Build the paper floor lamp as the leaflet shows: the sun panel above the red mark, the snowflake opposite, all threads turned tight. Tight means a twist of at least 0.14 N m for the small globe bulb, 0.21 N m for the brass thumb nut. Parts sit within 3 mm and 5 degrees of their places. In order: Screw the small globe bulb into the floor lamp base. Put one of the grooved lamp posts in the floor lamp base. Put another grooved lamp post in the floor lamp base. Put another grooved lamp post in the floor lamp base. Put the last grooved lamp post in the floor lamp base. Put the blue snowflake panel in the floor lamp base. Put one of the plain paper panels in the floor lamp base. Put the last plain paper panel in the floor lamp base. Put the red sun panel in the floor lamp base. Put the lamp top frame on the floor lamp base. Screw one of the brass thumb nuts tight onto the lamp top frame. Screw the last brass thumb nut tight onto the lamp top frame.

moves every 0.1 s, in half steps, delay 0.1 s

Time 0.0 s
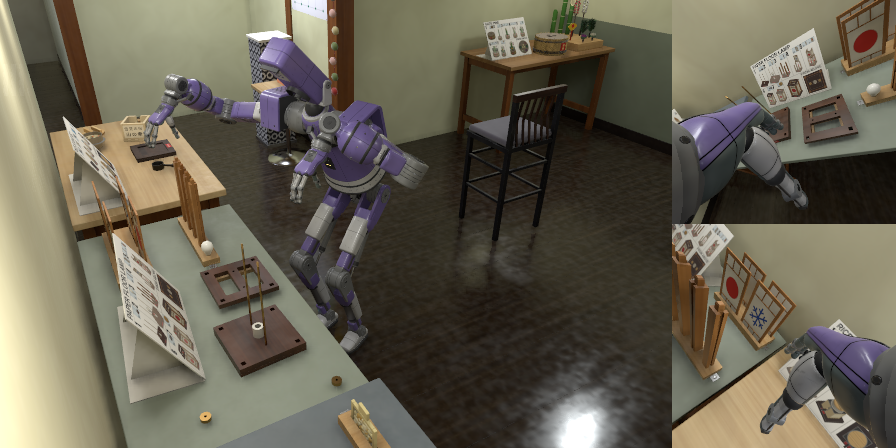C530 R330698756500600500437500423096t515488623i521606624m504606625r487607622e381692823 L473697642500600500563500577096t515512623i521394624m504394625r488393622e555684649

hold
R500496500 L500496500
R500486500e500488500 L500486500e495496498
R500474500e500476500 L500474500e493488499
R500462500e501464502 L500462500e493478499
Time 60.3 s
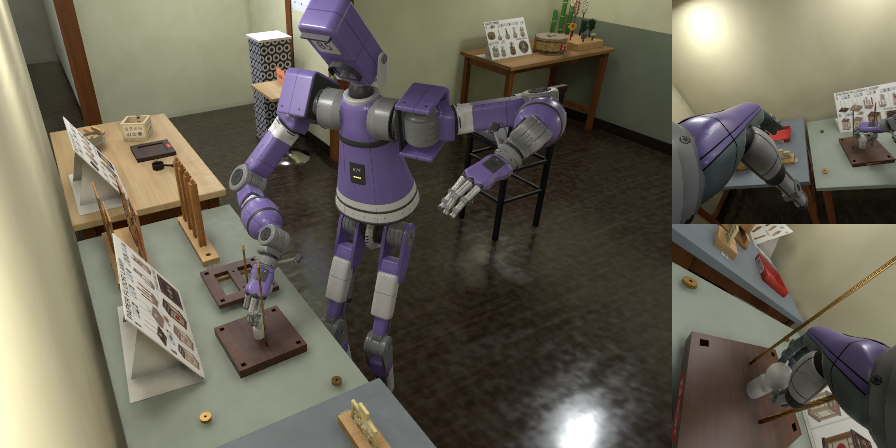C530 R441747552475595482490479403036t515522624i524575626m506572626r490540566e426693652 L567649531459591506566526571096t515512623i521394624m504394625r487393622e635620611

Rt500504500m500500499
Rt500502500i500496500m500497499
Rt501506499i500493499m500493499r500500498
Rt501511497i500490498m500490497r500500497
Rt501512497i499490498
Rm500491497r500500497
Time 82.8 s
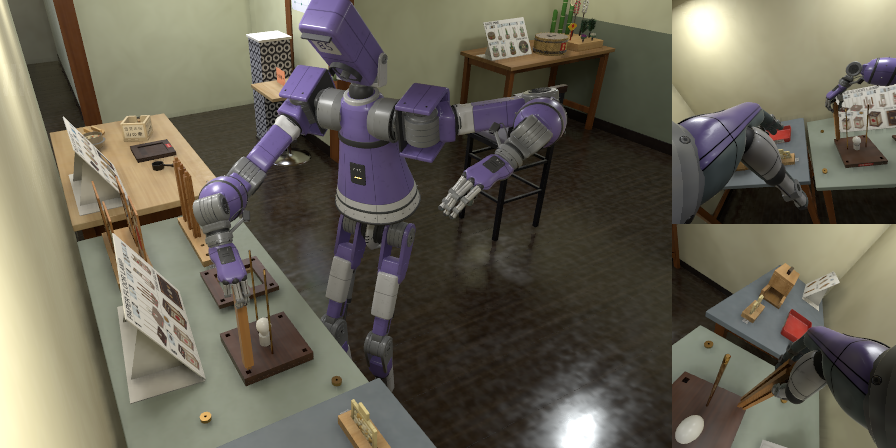C530 R439705516500600500542500409018t516530624i524562625m506563625r490543556e433668609 L568649531459591506566526571096t515512623i521394624m504394625r487393622e635620611

hold
R500500500
hold
hold
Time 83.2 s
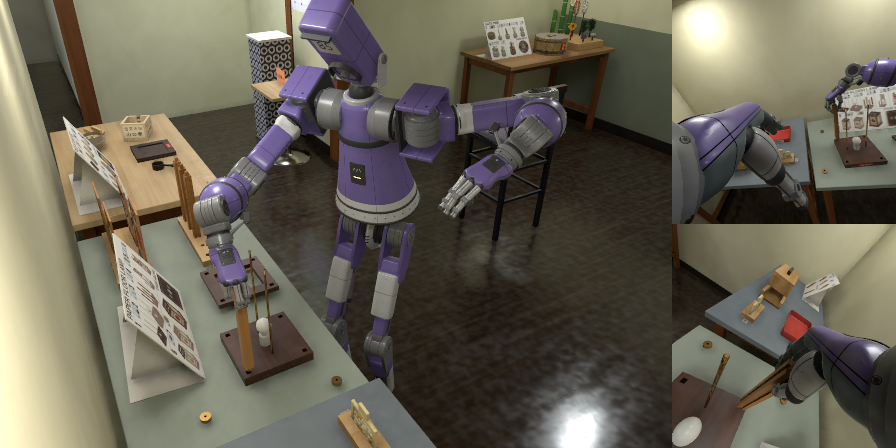C530 R439705516500600500542500409018t516530624i524562625m506563625r490543556e433669609 L568649531459591506566526571096t515512623i521394624m504394625r487393622e635620611

hold
R499504498500494500500
R498508496501492502500
R498510496501494502500
R500512500
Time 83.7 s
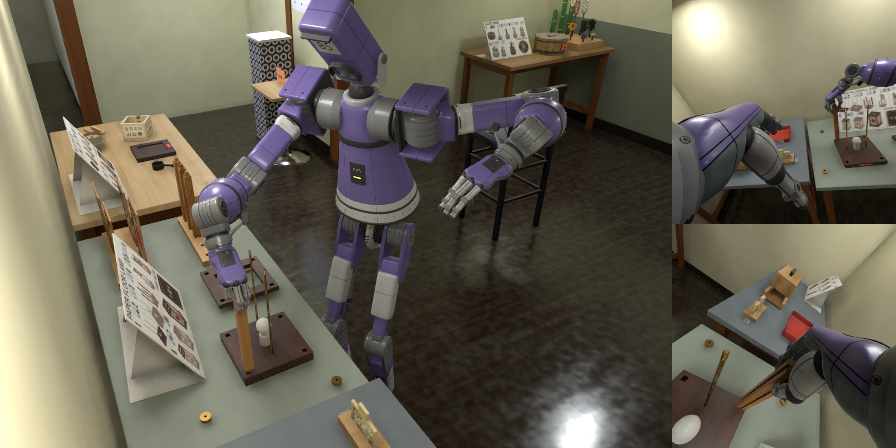C530 R438706515499600500546500411018t516530624i524562625m506563625r490543556e434668608 L567649531459591506566526571096t515512623i521394624m504394625r487393622e635620611

hold
hold
hold
R500500500
R500494500
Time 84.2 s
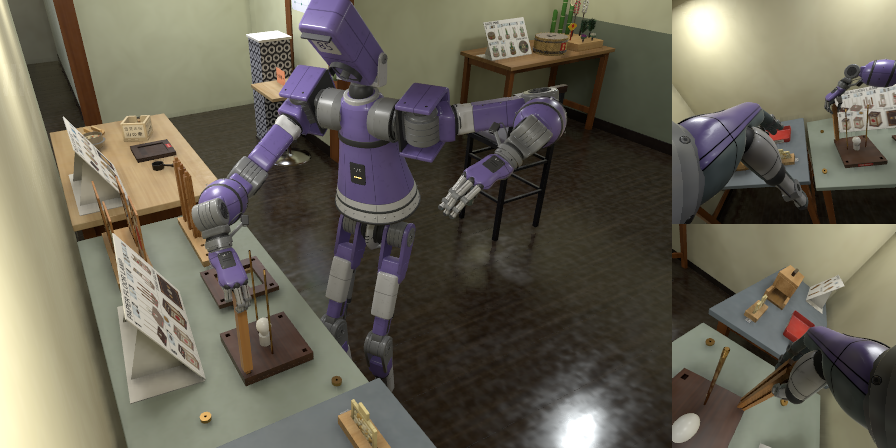C530 R439706515499600500546500411018t516530624i524562625m506563625r490543556e434668608 L568649531459591506566526571096t515512623i521394624m504394625r487393622e635620611

R500492500
hold
hold
hold
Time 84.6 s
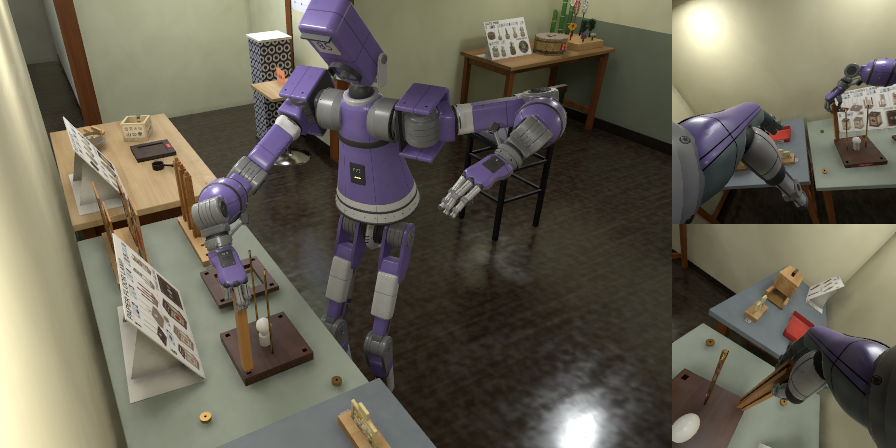C530 R439705515499600500546500411018t516530624i524562625m506563625r490543556e434667608 L567649531459591506566526571096t515512623i521394624m504394625r487393622e635620611

R498504501500498500500t502518494i498488496
R498508501
R500510500
R500508500
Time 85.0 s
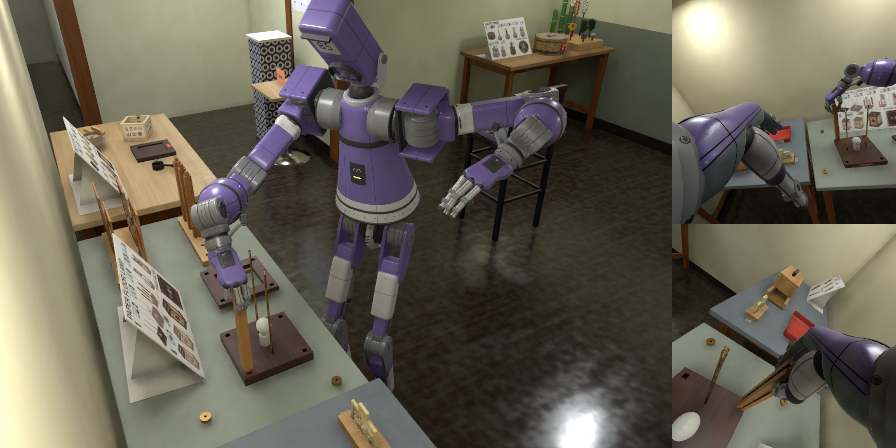C530 R438706515499600500547500412018t516530624i525562625m506563625r490543556e434668608 L567649531459591506566526571096t515512623i521394624m504394625r487393622e635620611

R500508500
hold
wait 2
R500500500
R500494500
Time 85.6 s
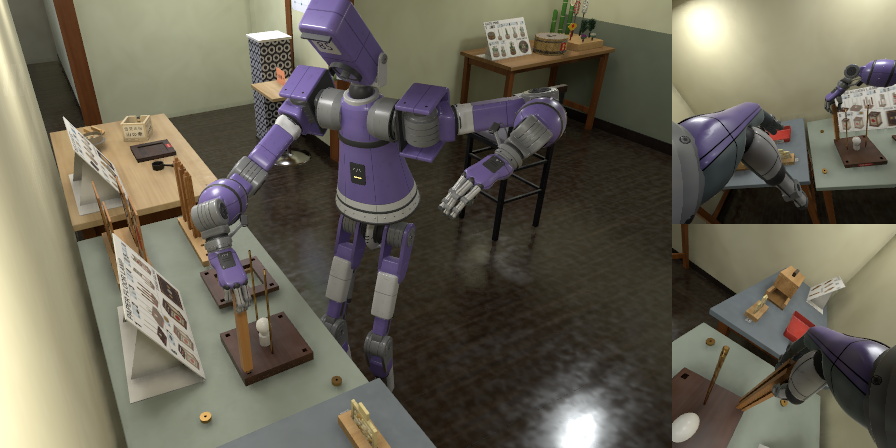C530 R439706515499600500547500412018t515530624i525562625m506563625r490543556e434668607 L568649531459591506566526571096t515512623i521394624m504394625r487393622e635620611

R500494500
hold
hold
hold
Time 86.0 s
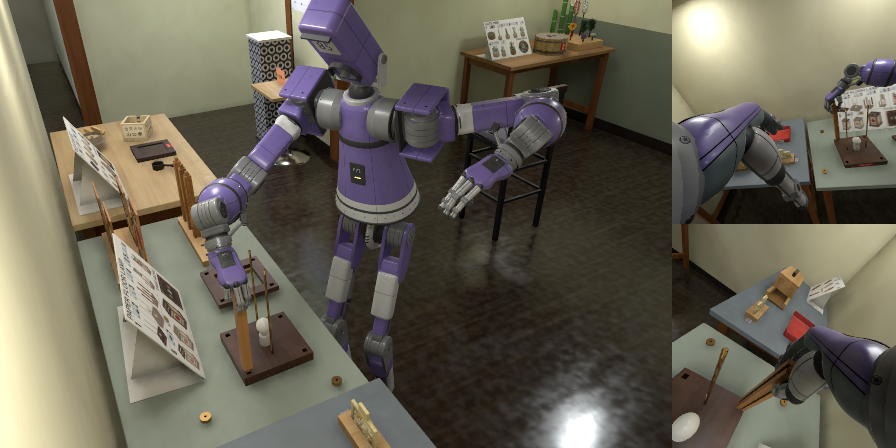C530 R439706515499600500547500412018t515530624i525562625m506563625r490543556e434667607 L567649531459591506566526571096t515512623i521394624m504394625r487393622e635620611

hold
R500502500499500498500
R500506500499502498500
R498508501
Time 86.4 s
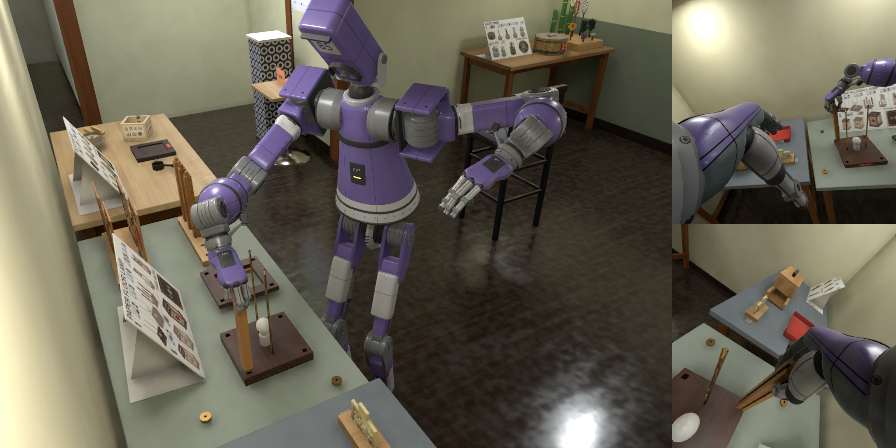C530 R439706515500600500547500412018t515530624i525562625m506563625r490543556e434667607 L567649531459591506566526571096t515512623i521394624m504394625r487393622e635620611

R500508500498502501500
hold
hold
hold
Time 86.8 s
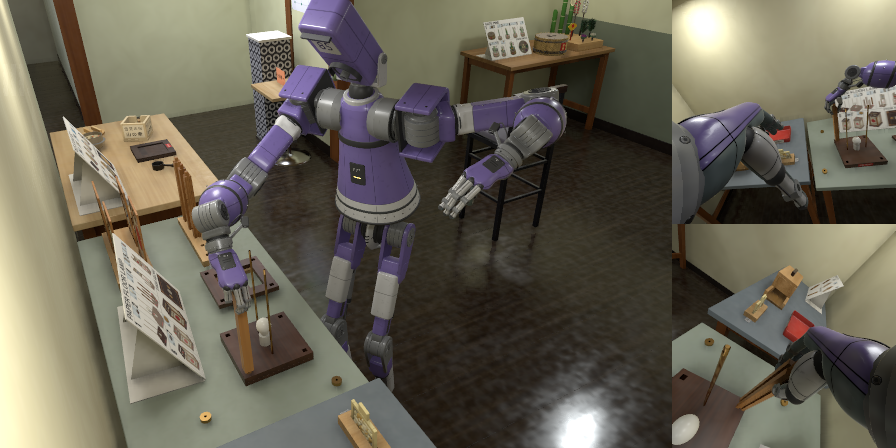C530 R439707515500600499546499411018t515530624i525562625m506563625r490543556e434669608 L567649531459591506566526571096t515512623i521394624m504394625r487393622e635620611

R500506500
R500514500
R500516500
R500514500
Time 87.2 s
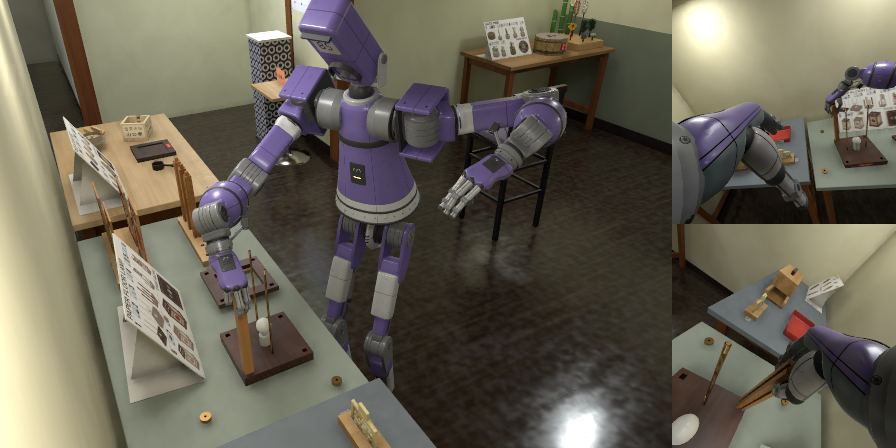C530 R439709515500600499546499411018t515530624i525562625m506563625r490543556e434669608 L567649531459591506566526571096t515512623i521394624m504394625r487393622e635620611

R500508500
R500504500
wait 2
Rt501509498i498494498m500496498
R500500500t500499500i500499500m500499500
Ri500501500m500501500
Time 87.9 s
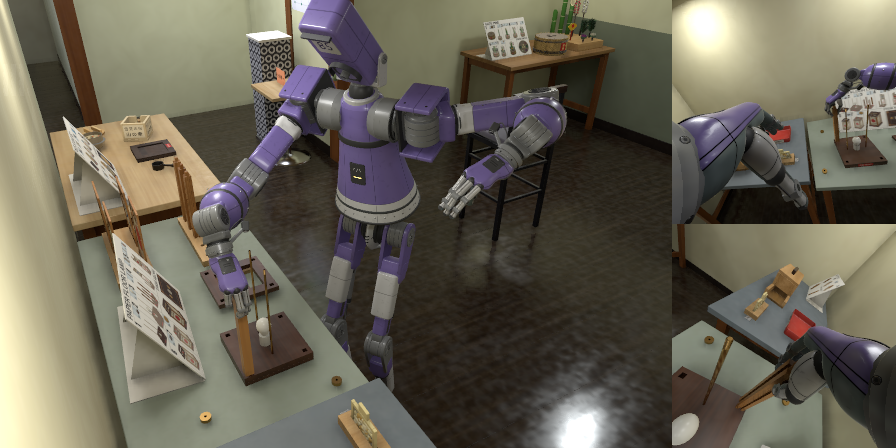C530 R439710515500600499546499411018t515529624i524562625m507563625r490543556e435670608 L568649531459591506566526571096t515512623i521394624m504394625r487393622e635620611

Rt500499500i501502500m500502500
Rt500499500i500503500m500503500
R500496500t500501500i500499500m499500500
R500478500t500495500i500506500m500505500r500500501
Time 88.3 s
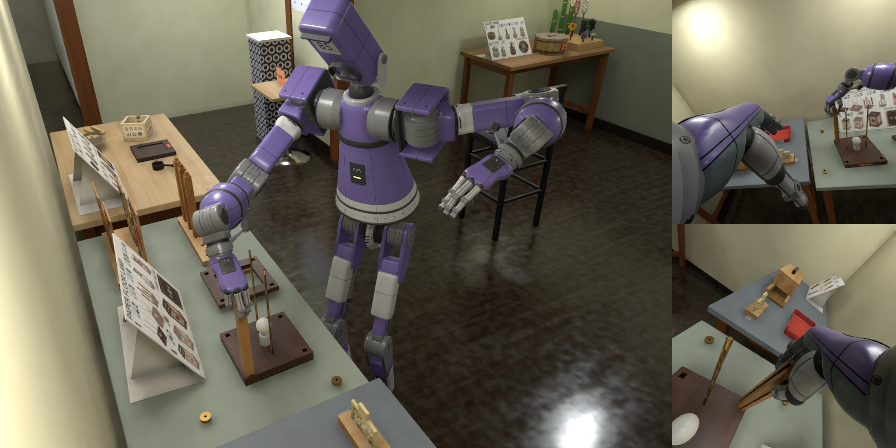C530 R438710515500600499546499411023t515527624i525565626m507566625r490543556e435670608 L567649531459591506566526571096t515512623i521394624m504394625r487393622e635620611

R500456500t500498500i500504500m500502500r500498504
R500442500t500493500i499509500m500508500r500499505
R498434501t500499500i499502500m500501500r500499505
R498424505502504499500t500495500i499505500m500505500r500499506
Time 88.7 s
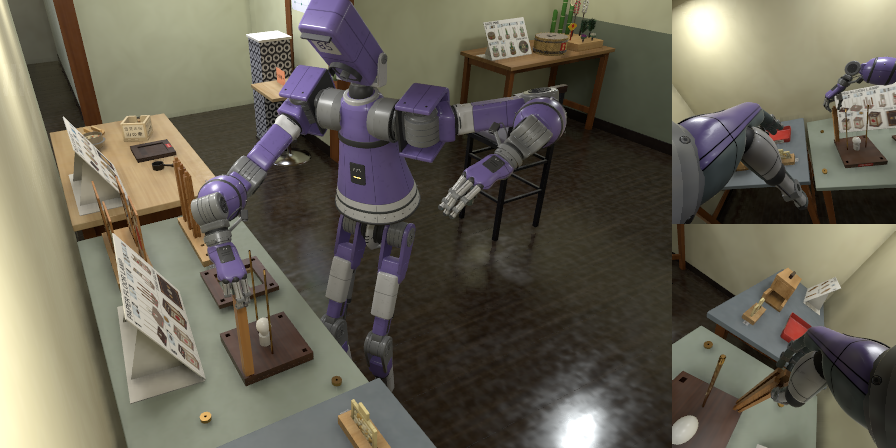C530 R439701515500600499546499411033t515523625i524571626m506571625r490541560e433667608 L567649531459591506566526571096t515512623i521394624m504394625r487393622e635620611

R495420512502508499500t500497500r500499505
R487420531500516500500r500499504
R478426554500524500500
R467450577502526499500
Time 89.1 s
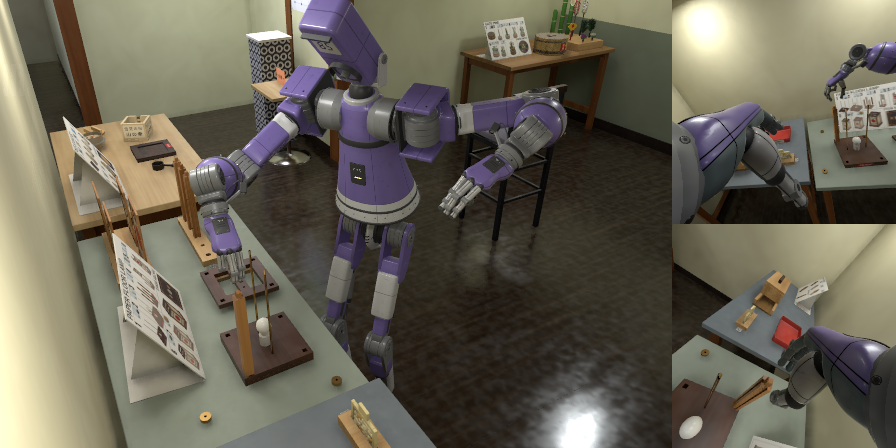C530 R436682522499600499535499406039t515519624i524574626m506574625r490540566e426664611 L568649531459591506566526571096t515512623i521394624m504394625r487393622e635620611

R460472591502526499500
R457490597502526499500
R456494600502524499500m500501500
R457498602502524499500
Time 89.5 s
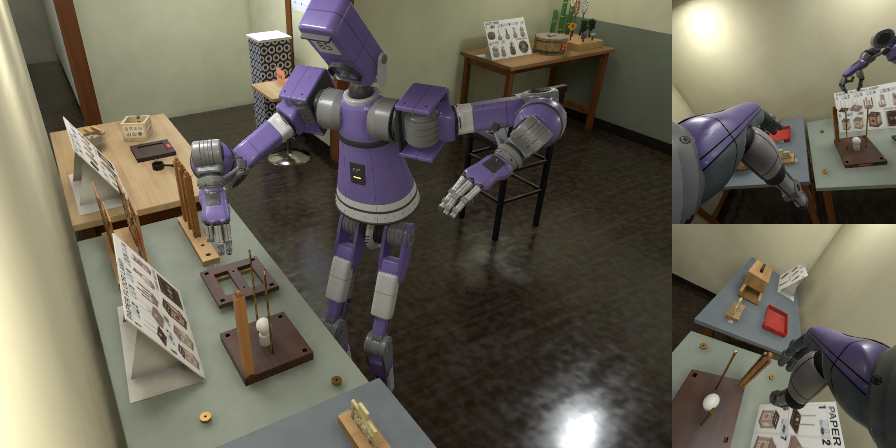C530 R427678542499600499516499401040t515519624i524574626m506574625r490540566e416670628 L567649531458591506566526571096t515512623i521394624m504394625r487393622e635620611

R458500599502524499500
R456502600502524499500
R458502599502524499500
R456504600502524499500
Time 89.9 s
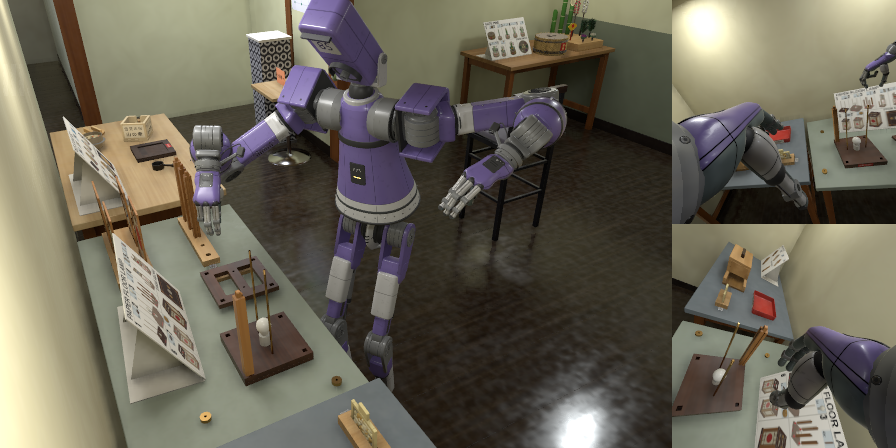C530 R419677561499600499500499400040t515519624i524574626m506575625r490540566e411673642 L567649531458591506566526571096t515512623i521394624m504394625r487393622e635620611

R456502600502524499500
R456502600502524499500
R458502599502524499500
R457502602502524499500
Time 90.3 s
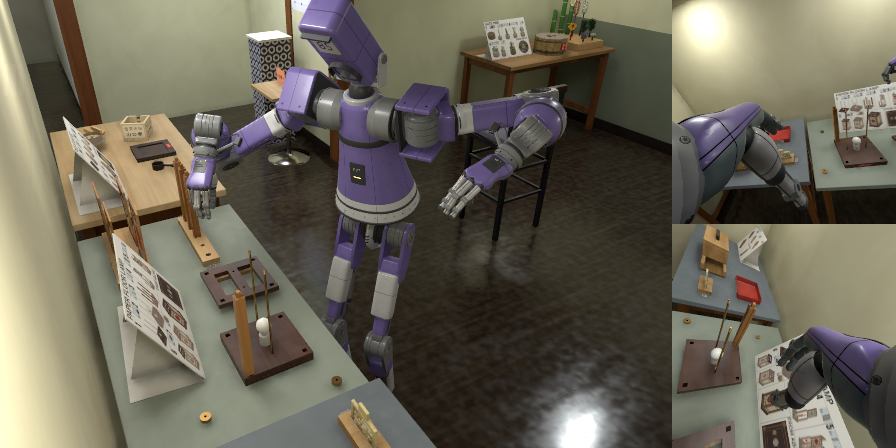C530 R410677583499600499482498402040t515519624i524574626m506575625r490540566e408673664 L567649531458591506566526571096t515512623i521394624m504394625r487393622e635620611

R458502599502524499500
R457502597502524499500
R457500597502524499500
R455500598502524499500e543526564
